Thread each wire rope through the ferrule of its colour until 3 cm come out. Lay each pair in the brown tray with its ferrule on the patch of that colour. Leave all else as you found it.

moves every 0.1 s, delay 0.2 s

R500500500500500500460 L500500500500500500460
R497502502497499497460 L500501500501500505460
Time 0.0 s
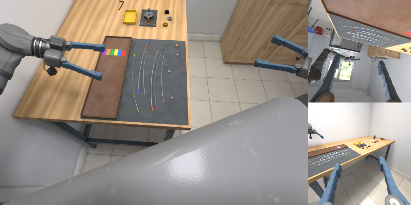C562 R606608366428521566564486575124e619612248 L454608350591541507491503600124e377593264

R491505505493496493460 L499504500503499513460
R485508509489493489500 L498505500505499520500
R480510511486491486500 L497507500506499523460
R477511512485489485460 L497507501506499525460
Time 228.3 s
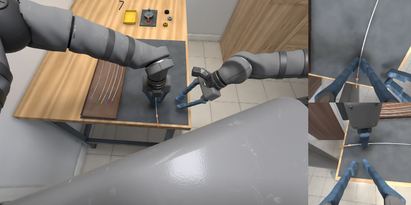C562 R525644326438578492486500599018e636557304 L502651330500600501600500503002e435540310

L500497500
hold
L500498500
hold
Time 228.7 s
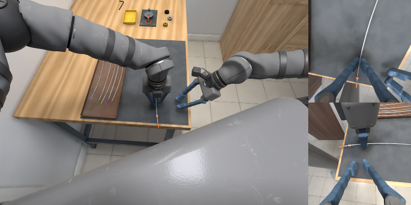C562 R525644325438578492486500599018e636557304 L502651330500600501600500503002e435540309

hold
hold
hold
hold
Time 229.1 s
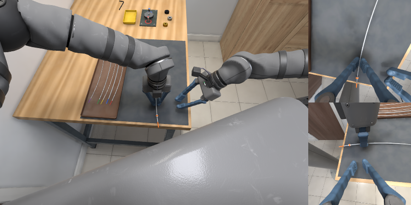C562 R525644326438578492486500599018e636557304 L502650330500600501600500503002e435540309

hold
hold
hold
hold
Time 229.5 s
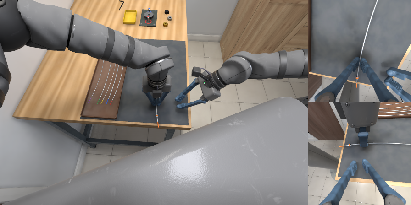C562 R525644326438578492486500599018e636557304 L502650330500600501600500503002e435540309

R500499501500501500540 L500495500495500500500
R500498502500501500540 L500488500491500499500
R500497503500502500540 L500474503490500499500
R500496504500502500533 L500462506
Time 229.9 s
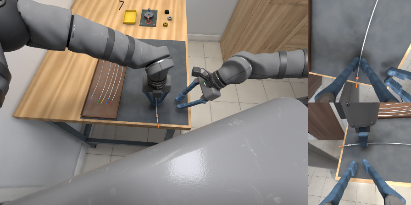C562 R525644326438578492487500599020e636557304 L502650330500600499600500503002e435540309

R500496504 L499449513496500500500
R500495505500502501500 L499443517
R501494506500502501500 L499446518
R501493507500503501500 L500455516499498500500
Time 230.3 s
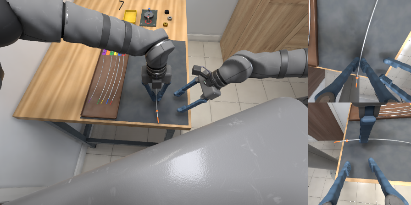C562 R525643327437578493489500599060e636556304 L502638332500600492600500503002e433533308

R501493508500503501500 L500470511500492500500
R501492509500504501500 L498484508500484500500
R501492509500504501500 L496493505500478500500
R501491510500504501500 L494498505500475500500
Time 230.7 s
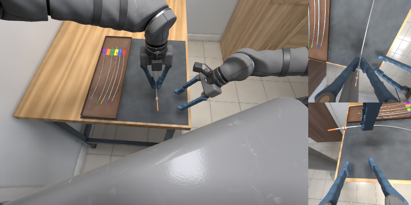C562 R525641329436577495492500600060e637555303 L502624337501600491600500509002e433527307

R500490510500504501500 L492499506500474500500
R500490511500504501500 L490500507500474500500
R501490511500504501500 L488501509500474500500
R501490510500504501500 L486501510500474500500
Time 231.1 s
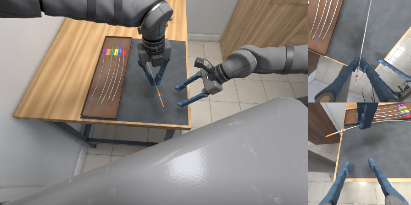C562 R526638332435576498497500600060e637554302 L500624339503600492593500536002e430527307

R501490510500505501500 L483501512500473500500
R501489510500505501500 L482500513500473500500
R501489511500505501500 L480500514500473500500
R501489511500504501500 L479500515500474500500
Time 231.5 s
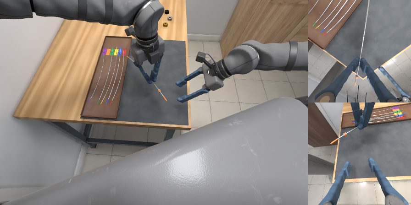C562 R526635335435576501501500600060e638552301 L495624342505600493579500561002e425527306

R501490511500504501500 L478500516500474500500
R501490511501504501500 L476500517500474500500
R501490511501505501500 L475501518500474500500
R501490511501505501500 L474501519500474500500
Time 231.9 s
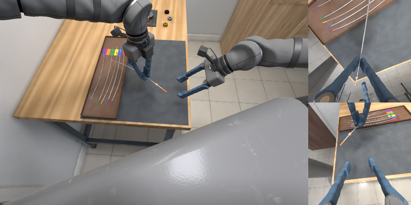C562 R526631339434575504506500600060e638551300 L488624347507600495559500580002e420528305

R501490511500505501500 L473501519500474500500
R501490511500504501500 L473500520500473501500
R501490511500504501500 L472500520501473501500
R501489511500504501500 L472500521501473501500
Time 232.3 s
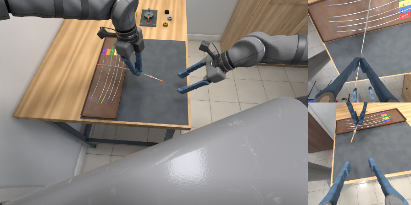C562 R527629342434574508511499599060e638550300 L481624352509600496538500593002e416529304

R501489511500505501500 L471500521501474500500
R501489511500505501500 L471500521500474500500
R501490511500505501500 L471501521500474500500
R501490510500504501500 L471501521500474500500
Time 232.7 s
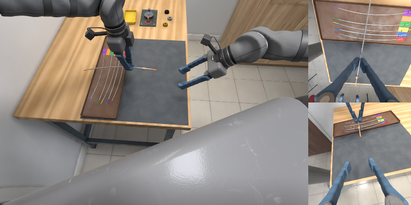C562 R527625345433574511515499599060e639549299 L473624358509600499510500600002e412529303

R501490511500504501500 L472501520500473500500
R501490511500504501500 L472500520500473500500
R501490511500505501500 L473500520501473500500
R501490511501505501500 L473500520501474501500
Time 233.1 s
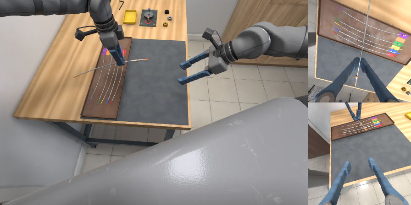C562 R527622349433573514520500598060e639548299 L464624365509600501481500598002e409531302

R501490510501505501500 L474500519501474501500
R501490510501504501500 L475500518500474500500
R501490510500504501500 L475501517500474500500
R501491509500504501500 L476501517500474500500
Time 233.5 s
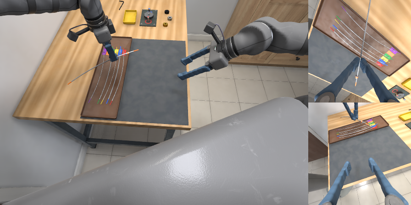C562 R528619352433572518525499597060e639548298 L455624371507600504451500587002e408532302

R501492509500504501500 L478501516500474500500
R501492508500503501500 L479500515500473501500
R501493508500503501500 L481500514501473501500
R501494507500503501500 L483500513501473501500
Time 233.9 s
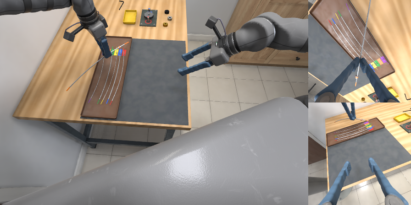C562 R528616355433572520529500596060e639547298 L448625376507600506431500573002e407534302

R501495506 L485500511501474500500
R501495505500502501500 L486500510500474500500
R500496504 L488500508500474500500
R500496503500502500500 L491500507500475500500
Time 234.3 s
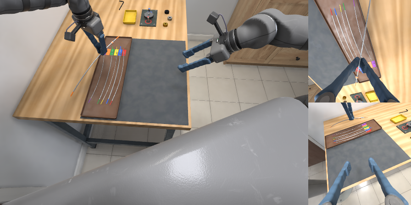C562 R528614357433571522531500595060e639547298 L443625380504600508413500550002e407534302

R500498502500501500500 L494500504500482500500
L497500502500489500500
hold
hold
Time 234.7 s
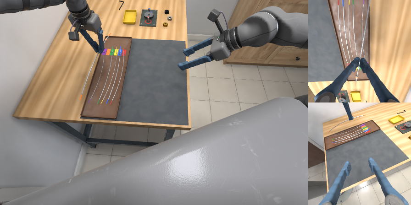C562 R528613358433571523533500594060e639547298 L440625382502600509404500527002e408535302

hold
hold
hold
hold
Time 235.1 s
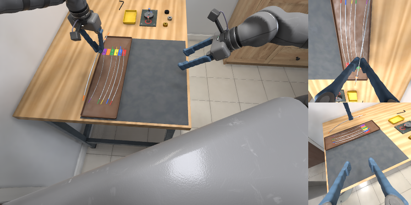C562 R528613358433571523533500594060e639547298 L440625382502600509403500525002e408535302

hold
hold
hold
hold
